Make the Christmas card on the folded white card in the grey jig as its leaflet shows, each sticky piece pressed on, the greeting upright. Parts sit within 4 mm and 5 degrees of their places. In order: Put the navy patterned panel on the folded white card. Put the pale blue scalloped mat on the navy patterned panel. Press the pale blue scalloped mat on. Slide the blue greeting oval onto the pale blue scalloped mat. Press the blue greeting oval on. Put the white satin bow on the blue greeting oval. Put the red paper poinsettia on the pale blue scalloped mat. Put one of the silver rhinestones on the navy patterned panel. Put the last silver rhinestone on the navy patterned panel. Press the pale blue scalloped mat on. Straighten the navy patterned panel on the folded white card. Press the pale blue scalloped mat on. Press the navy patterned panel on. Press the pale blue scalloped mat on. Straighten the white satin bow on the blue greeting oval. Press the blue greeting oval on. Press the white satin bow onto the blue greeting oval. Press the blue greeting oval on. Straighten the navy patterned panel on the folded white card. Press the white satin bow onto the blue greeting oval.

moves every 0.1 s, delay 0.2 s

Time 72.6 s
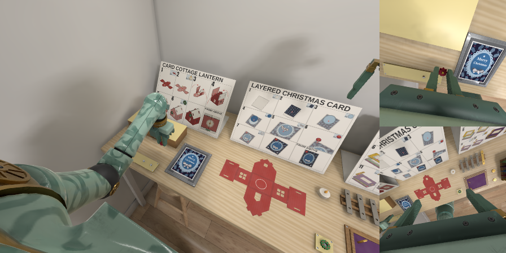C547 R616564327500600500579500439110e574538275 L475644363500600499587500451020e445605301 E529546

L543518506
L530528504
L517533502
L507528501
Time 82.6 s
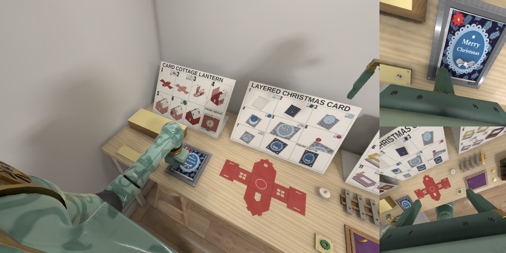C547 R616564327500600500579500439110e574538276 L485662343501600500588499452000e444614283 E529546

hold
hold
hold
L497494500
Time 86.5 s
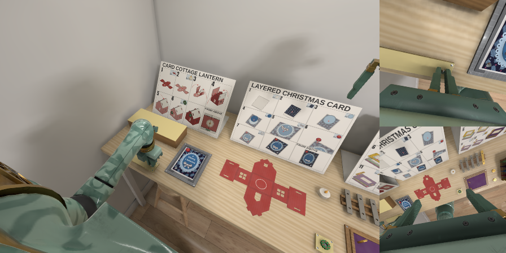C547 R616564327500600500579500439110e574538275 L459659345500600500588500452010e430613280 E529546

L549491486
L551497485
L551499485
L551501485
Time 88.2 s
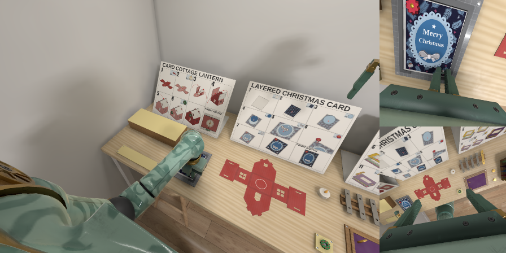C547 R616564327500600500579500439110e574538276 L501663334500600500588500452012e453615280 E529546

hold
L501499499
L501494499
L501491498
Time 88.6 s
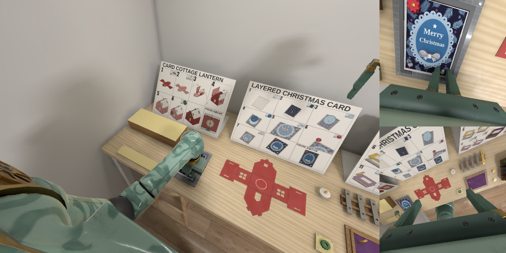C547 R616564327500600500579500439110e574538276 L501663334500600501588500452015e453615280 E529546

L501491498
L500495499500500500484
hold
L500501501
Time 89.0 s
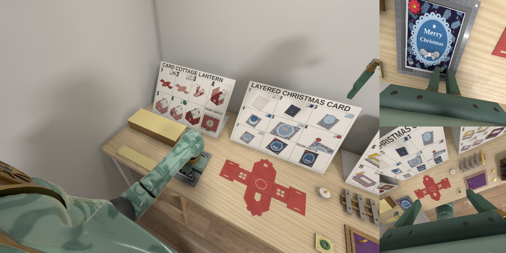C547 R616564327500600500579500439110e574538276 L501660333500600500588500452015e454615279 E529546

L500504500
L500505499
L499506499
L499504500
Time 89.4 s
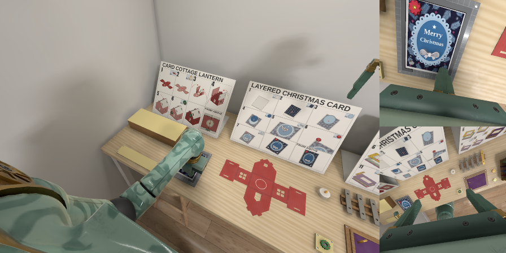C547 R616564327500600500579500439110e574538275 L502661333500600500588500452000e454615279 E529546

hold
hold
L499494500
L498482502
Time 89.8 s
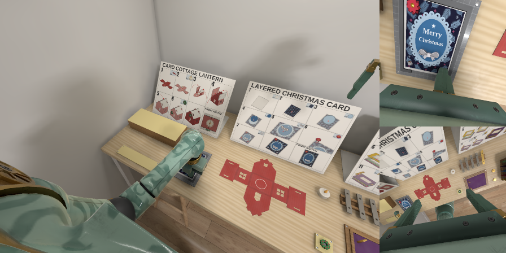C547 R616564327500600500579500439110e574538276 L502662333500600500587500452000e454615280 E529546

L497469507
L494462511500500500540
L491463517499500500540
L489468520499500500540
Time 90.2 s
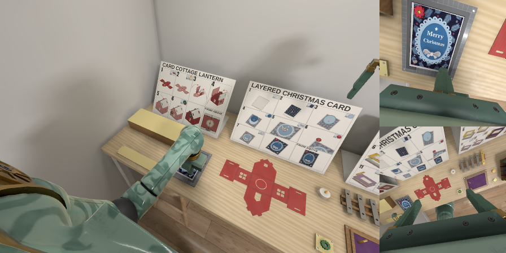C547 R616564327500600500579500439110e574538275 L500653335501600500588500452000e459614279 E529546

L490477517500500501540
L493484511500500501540
L497491505500500501537
hold
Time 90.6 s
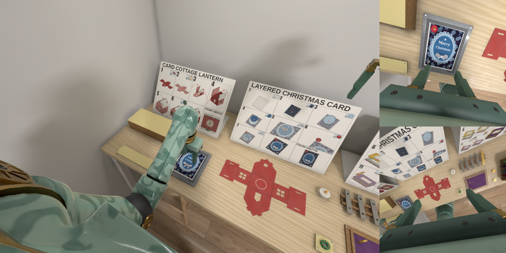C547 R616564327500600500579500439110e574538275 L496641342501600500588499452083e467612282 E529546

hold
hold
hold
L504506508
L509514518500500500460
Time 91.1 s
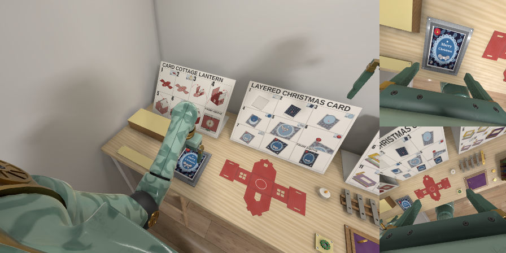C547 R616564327500600500579500439110e574538275 L496639343500600500588500452110e468611282 E529546

L513522527500500499460
L517526533500500499460
L517529533501500499460
L515530529501500499460
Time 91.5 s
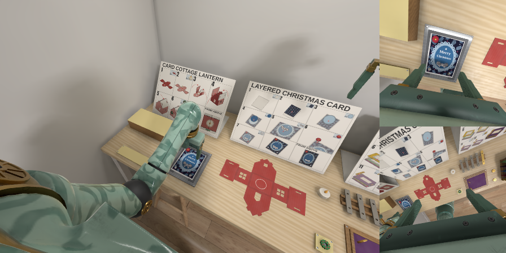C547 R616564327500600500579500439110e574538275 L501647352500600499587500452057e462607295 E529546

L509526520501500499470
L504520511
L501515504
L500511501
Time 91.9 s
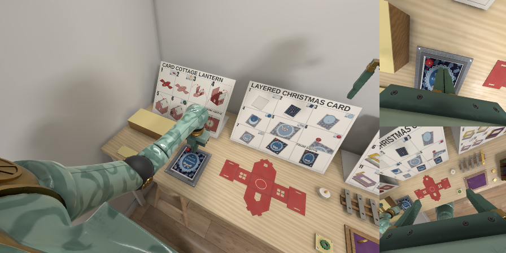C547 R616564327500600500579500439110e574538275 L506658362500600499587500452000e464600304 E529546

hold
L500501500501500500500
L500500500
hold
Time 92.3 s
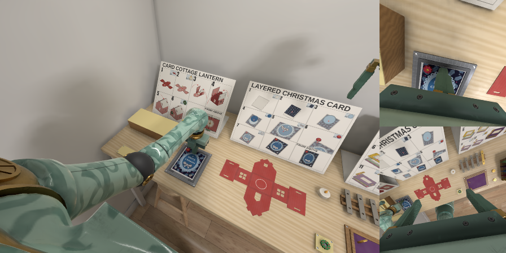C547 R616564327500600500579500439110e574538275 L506662363500600499587500452000e464600305 E529546

hold
hold
L500491499500498500500
L499484498500495500540
L499487496500490500540
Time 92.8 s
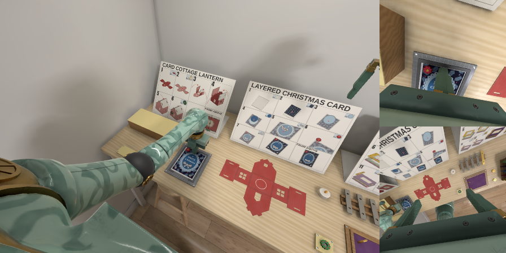C547 R616564327500600500579500439110e574538275 L506661363500600500588500453000e464600304 E529546

L498494494500485500540
L497496494500483501540
L497496494500482501540
L497497494500482501521
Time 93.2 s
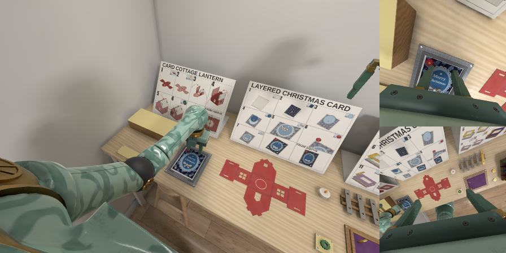C547 R616564327500600500579500439110e574538275 L505657361500600500596500471073e464602301 E529546

L497497494500482501500
L497496494500482500500
L497496493500482500500e502504493
L498496494500482501500e502503494
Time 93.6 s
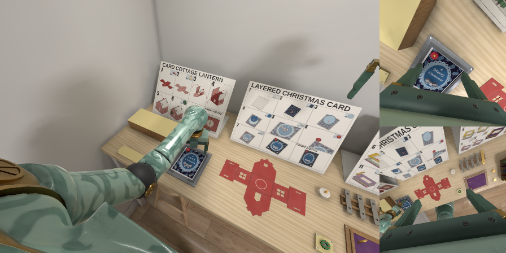C547 R616564327500600500579500439110e574538275 L504656359499600500600501497094e466605298 E529546

L498497494500482501500
L497499494500482501500
L497500494500483500500
L497501494500483500500
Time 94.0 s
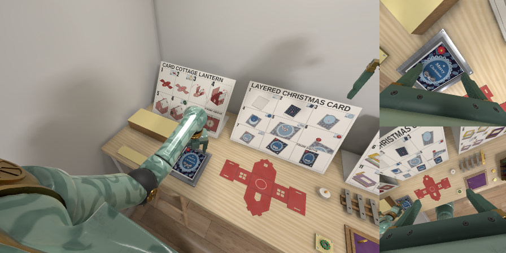C547 R616564327500600500579500439110e574538275 L503655356499600499597501524094e467606294 E529546

L498501495500482501500
L498501495500482501500
L498501495500482501500
L497501495500482501500
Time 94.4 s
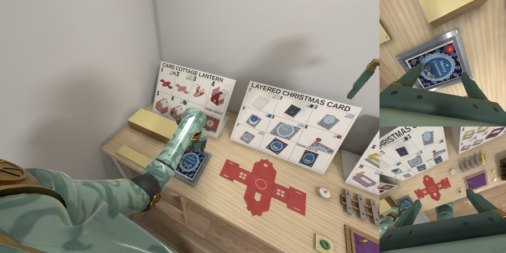C547 R616564327500600500579500439110e574538275 L502655354499600499587502549094e469607291 E529546

L497501495500482500500
L497501494500482500500
L498501494500483501500
L497501495500483501500
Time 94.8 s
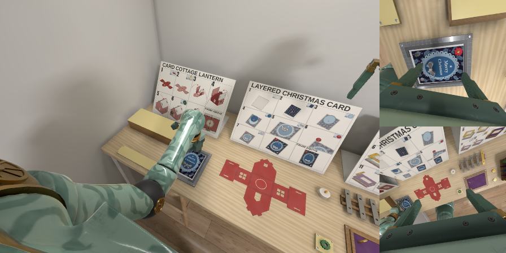C547 R616564327500600500579500439110e574538275 L501656352499600498570502571094e472608287 E529546

L497501495500484501500e502501495
L498502496500487501500
L499503497500491500500
L499507498500495500500
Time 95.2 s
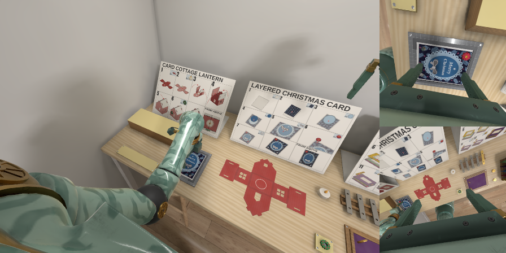C547 R616564327500600500579500439110e574538275 L500657350498600497552503585094e474608285 E529546

L499510499
L499511500
L500509500
L500505499
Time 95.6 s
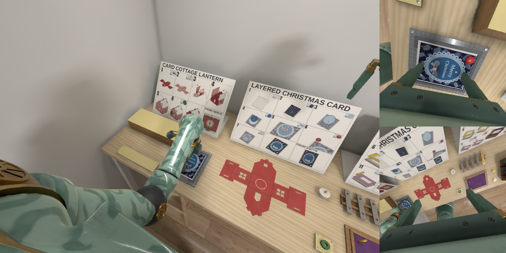C547 R616564327500600500579500439110e574538275 L500661350498600497548504588094e473609285 E529546

hold
hold
L500500500
hold
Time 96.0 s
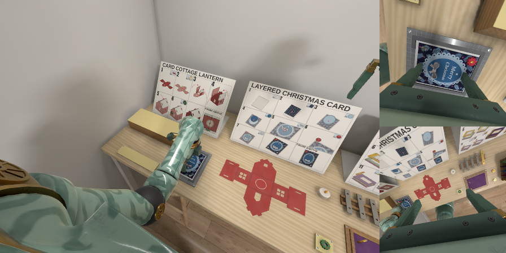C547 R616564327500600500579500439110e574538275 L500662350498600497548503587094e472609285 E529546

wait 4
L499500499
L499500498
L499500498
L499500498
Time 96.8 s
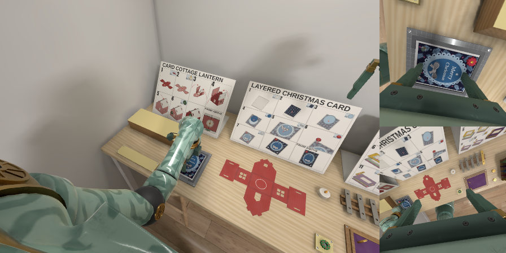C547 R616564327500600500579500439110e574538275 L500662350498600497548503587094e472609284 E529546

L499500498
hold
hold
hold
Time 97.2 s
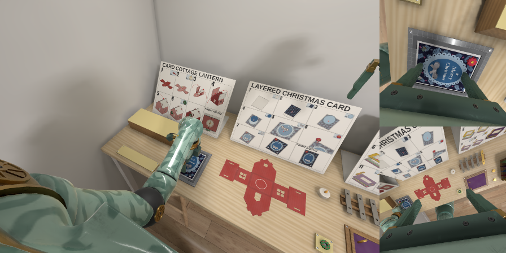C547 R616564327500600500579500439110e574538276 L499662349498600497548503587094e472609284 E529546

hold
L500500502502497499500
L500499503503494498516
L499499502502489499500
L500500501501486500500
L501500500501487500500
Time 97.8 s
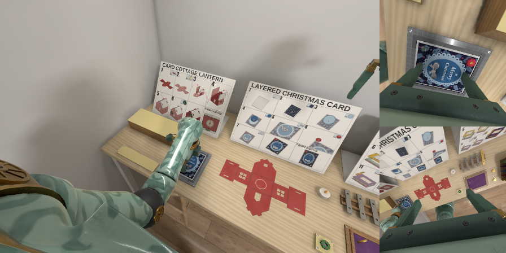C547 R616564327500600500579500439110e574538275 L499662350500600500543500590109e472610283 E529546

L500500500500490500500
L500500499500492500500
L499501499500494500500
hold
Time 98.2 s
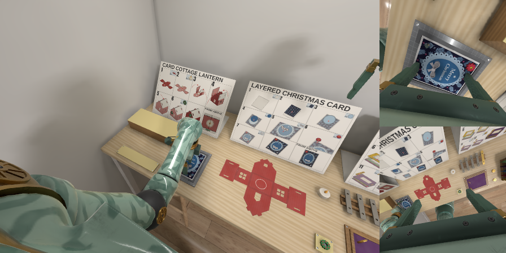C547 R616564327500600500579500439110e574538275 L499662350500600500526500597110e474609282 E529546

L500500500500499500500
hold
hold
hold
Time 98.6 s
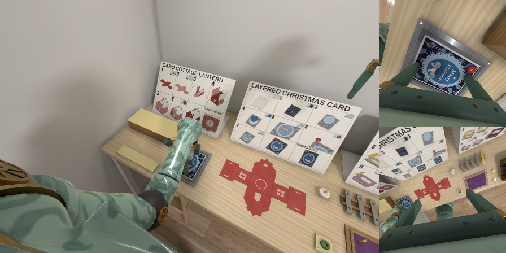C547 R616564327500600500579500439110e574538275 L499663350500600500522500598110e474609282 E529546

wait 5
L500499500500502500500
L500499501500504500500
L500500501500504500500
hold
L500501500500501500500
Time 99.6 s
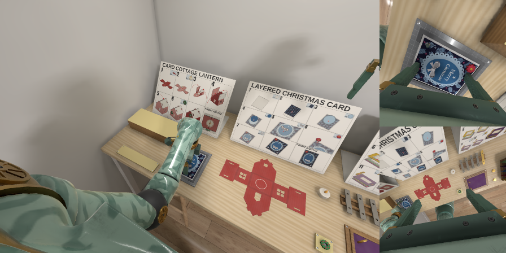C547 R616564327500600500579500439110e574538275 L499663350500600500526500597110e474609283 E529546

L500503499
L500505499
L500506499
hold
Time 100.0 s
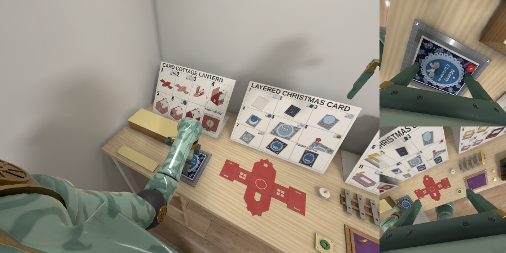C547 R616564327500600500579500439110e574538276 L500663351500600501527499596110e473609283 E529546

hold
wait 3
L500502499e497501501
L500498498499500500486
L499498497
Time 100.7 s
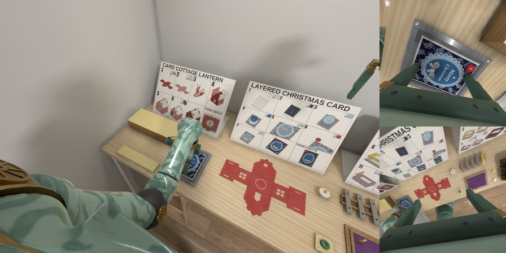C547 R616564327500600500579500439110e574538276 L499663351500600501527499596110e473609283 E529546

L499499496498500501500
hold
hold
hold
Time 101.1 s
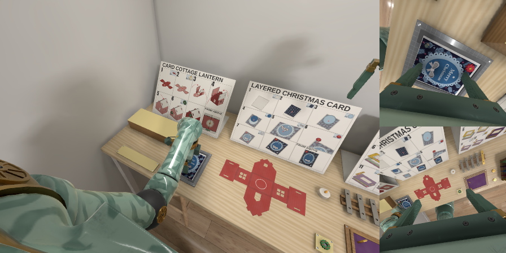C547 R616564327500600500579500439110e574538276 L499662350499600499527501596096e474609283 E529546

hold
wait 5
L500500500501500500500
L500500501502500499500
L500499502502500499500
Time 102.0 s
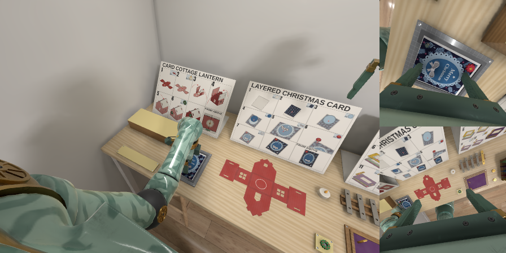C547 R616564327500600500579500439110e574538275 L499662350499600499527501596096e473609283 E529546

L501499502502500499500
L501500502
L500500503
L500499503
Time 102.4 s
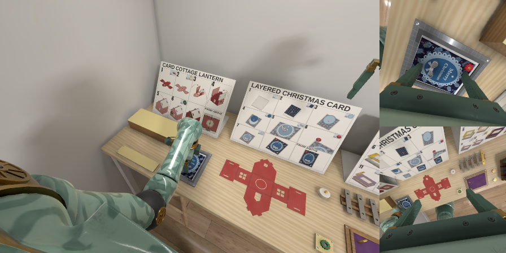C547 R616564327500600500579500439110e574538275 L500662351501600502527498596096e473610282 E529546

L501499503
hold
hold
hold
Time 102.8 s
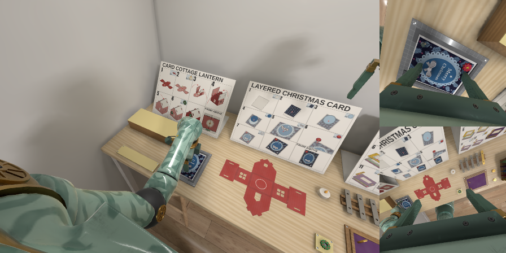C547 R616564327500600500579500439110e574538275 L500662352501600502527498596096e473609284 E529546

hold
hold
L499500500500500500504
hold
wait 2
